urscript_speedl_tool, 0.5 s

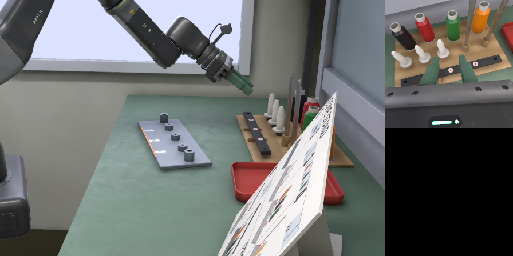R 156 316 1219, 80 60 -10, -14 2 -99, 36. Base. Camera 460, 1 33 94, 100 -3 0

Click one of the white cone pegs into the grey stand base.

speedl(in_tool([0.037, -0.042, 0.116, 0.08, -0.05, -0.12]), a=5)
rq_move(172)
set_base([0.000, 0.000, 0.000])
